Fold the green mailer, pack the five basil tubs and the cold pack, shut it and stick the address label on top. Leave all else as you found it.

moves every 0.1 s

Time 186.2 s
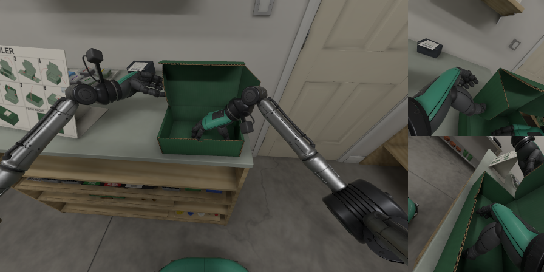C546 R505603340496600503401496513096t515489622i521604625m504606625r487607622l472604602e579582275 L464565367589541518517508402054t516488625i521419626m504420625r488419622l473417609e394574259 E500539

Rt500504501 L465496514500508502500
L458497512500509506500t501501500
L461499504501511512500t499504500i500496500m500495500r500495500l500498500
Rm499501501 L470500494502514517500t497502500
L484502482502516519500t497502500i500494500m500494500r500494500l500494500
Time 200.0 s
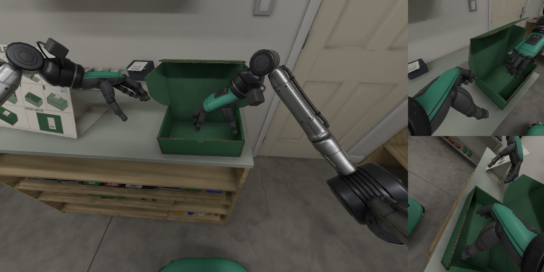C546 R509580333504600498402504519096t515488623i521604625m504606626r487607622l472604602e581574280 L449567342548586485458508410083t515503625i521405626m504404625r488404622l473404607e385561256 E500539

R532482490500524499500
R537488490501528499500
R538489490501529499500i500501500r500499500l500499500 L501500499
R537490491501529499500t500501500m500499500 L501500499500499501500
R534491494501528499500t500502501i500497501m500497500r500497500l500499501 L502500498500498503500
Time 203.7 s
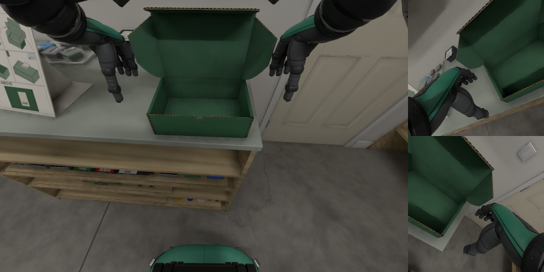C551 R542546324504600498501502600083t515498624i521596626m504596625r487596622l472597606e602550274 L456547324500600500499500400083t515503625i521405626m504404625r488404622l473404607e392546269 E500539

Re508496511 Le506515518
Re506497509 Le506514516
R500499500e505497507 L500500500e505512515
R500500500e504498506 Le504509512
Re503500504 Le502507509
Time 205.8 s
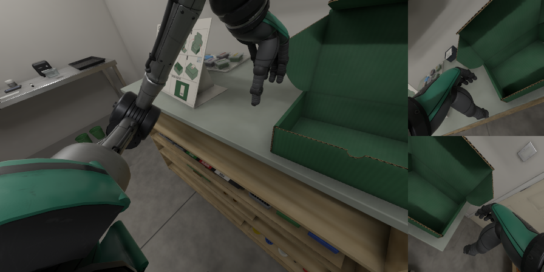C538 R594538259501600496571502570083t515498624i521596626m504596625r487596622l472597606e607540183 L533539320500600500429500430083t515503625i521405626m504404625r488404622l473404607e457546331 E546528

E596476
E559485
hold
hold
hold
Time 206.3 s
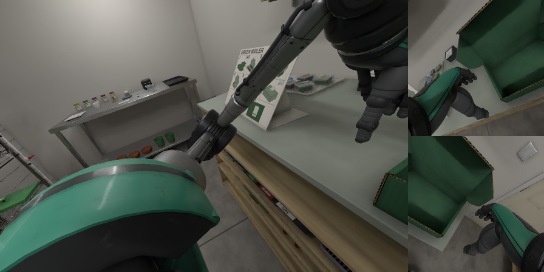C528 R599542225499600496591503542083t515498624i521596626m504596625r487596622l472597606e585544149 L562543302500600500409500458083t515503625i521405626m504404625r488404622l473404607e495550339 E566523

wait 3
E499500
E487500
E461501
E428501
E395502
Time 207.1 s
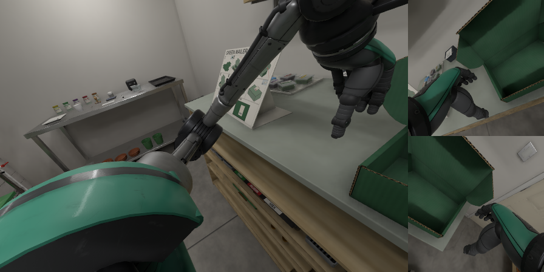C530 R599541237500600495585503553083t515498624i521596626m504596625r487596622l472597606e594544160 L552542310500600500415500447083t515503625i521405626m504404625r488404622l473404607e480549337 E559523

E369502
E354503
E352503
E362503
E384502
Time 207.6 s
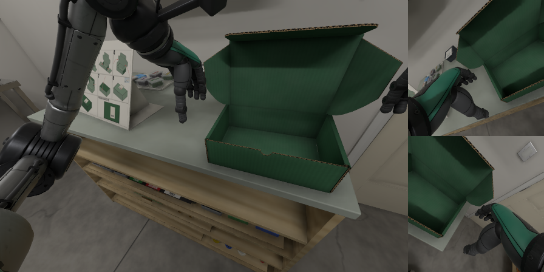C539 R566538299503600497528503596083t515498624i521596626m504596625r487596622l472597606e614540238 L483539323500600500471500404083t515503625i521405626m504404625r488404622l473404607e411546296 E517524

E415502
hold
hold
hold
hold
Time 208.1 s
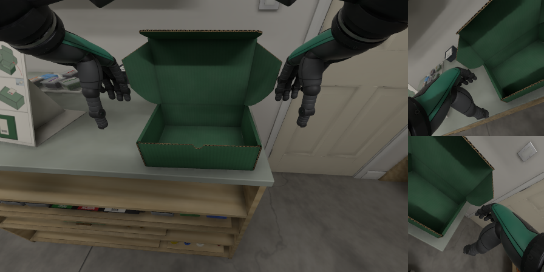C540 R542537315504600497501503600083t515498624i521596626m504596625r487596622l472597606e605540269 L456538314500600500499500400083t515503625i521405626m504404625r488404622l473404607e395545269 E500524

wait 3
B500501500
B498506499
B496514498
B493523497
B490531496
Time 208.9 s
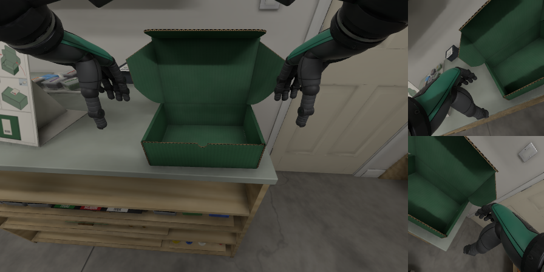C540 R542537315503600497500503600083t515498624i521596626m504596625r487596622l472597606e604540270 L456538314500600500500500400083t515503625i521405626m504404625r488404622l473404607e394545268 E500524

L497500499500500499500 B487539494
B486546494
B485550493
B484554493
B483556492
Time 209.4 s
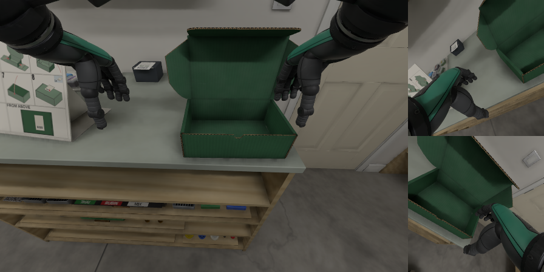C540 R542537315504600497500503600083t515498624i521596626m504596625r487596622l472597606e605540270 L456538314500600500500500400083t515503625i521405626m504404625r488404622l473404607e394545268 E500524

B483556492
B483555492
B484552493
B485548494
B487542494
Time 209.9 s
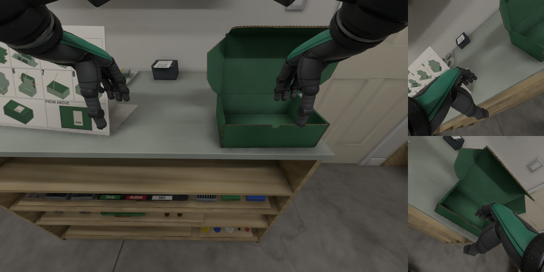C540 R542537315504600498500502600083t515498624i521596626m504596625r487596622l472597606e606540270 L456538314501600500500500400083t515503625i521405626m504404625r488404622l473404607e395545268 E500524

B489535495
B492527496
B494519498
B497510499
B499504500
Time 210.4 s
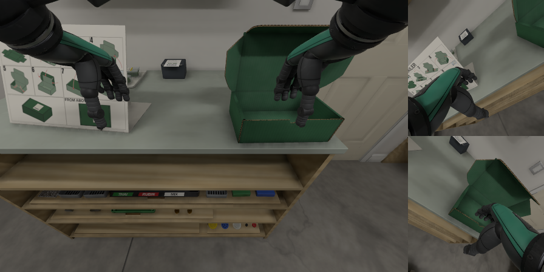C540 R542537315504600498500502600083t515498624i521596626m504596625r487596622l472597606e606540270 L456538314501600500500500400083t515503625i521405626m504404625r488404622l473404607e395545268 E500524

B500504499
B500509499
B499514499
B499519499
B499524498
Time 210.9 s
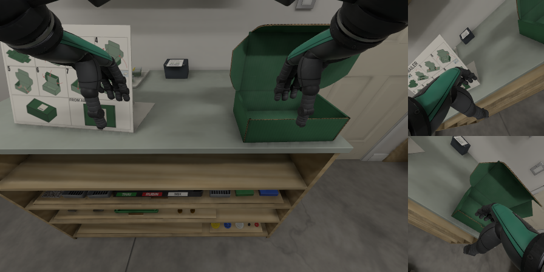C540 R542537315504600497500503600083t515498624i521596626m504596625r487596622l472597606e605540270 L456538314500600500500500400083t515503625i521405626m504404625r488404622l473404607e395545268 E500524

B499528497
B498532497
B498536497
B498541496
B497544496
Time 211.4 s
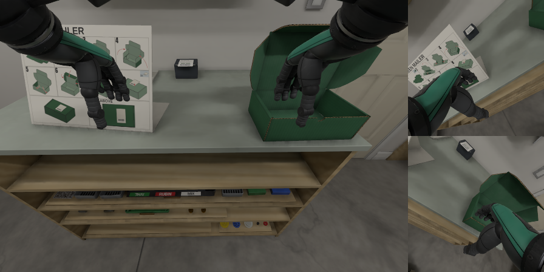C540 R542537315504600497500502600083t515498624i521596626m504596625r487596622l472597606e605540270 L456538314500600500500500400083t515503625i521405626m504404625r488404622l473404607e394545268 E500524

B497548496
B497551496
B497555495
B497558495
B497561494
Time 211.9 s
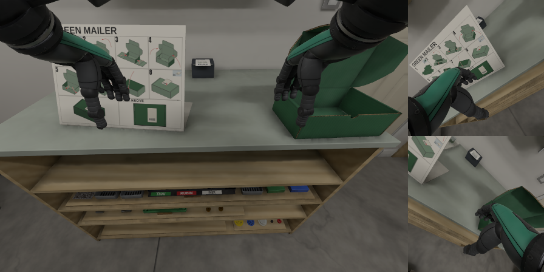C540 R542537315504600497500503600083t515498624i521596626m504596625r487596622l472597606e605540270 L456538314500600500500500400083t515503625i521405626m504404625r488404622l473404607e394545268 E500524

B497563494
B496565494
B496566495
B496568494
B497570494
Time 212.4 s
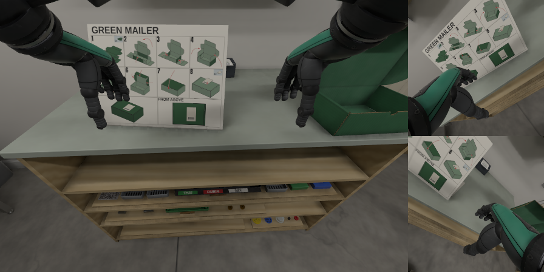C540 R542537315504600498500502600083t515498624i521596626m504596625r487596622l472597606e605540270 L456538314500600500500500400083t515503625i521405626m504404625r488404622l473404607e394545268 E500524

B496571494
B496571494
B496571493
B496571494
B496571494
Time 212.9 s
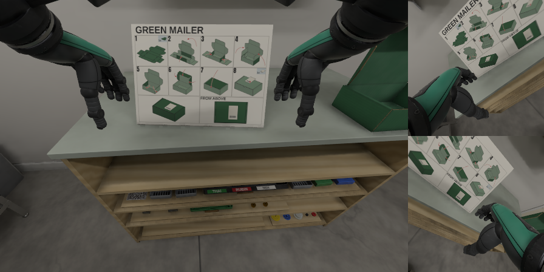C540 R542537315504600497500502600083t515498624i521596626m504596625r487596622l472597606e605540270 L456538314500600500500500400083t515503625i521405626m504404625r488404622l473404607e394545268 E500524

B497571494
B497570494
B496568494
B496566494
B496565494
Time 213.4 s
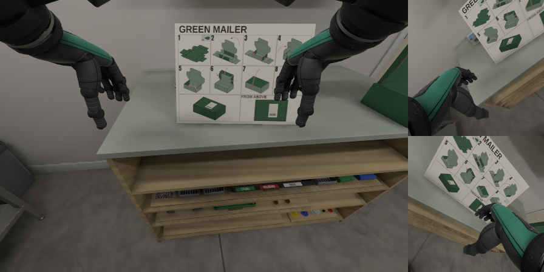C540 R542537315504600497500503600083t515498624i521596626m504596625r487596622l472597606e605540270 L456538314500600500500500400083t515503625i521405626m504404625r488404622l473404607e395545268 E500524

B497563494
B497560495
B497557495
B497555495
B497552496
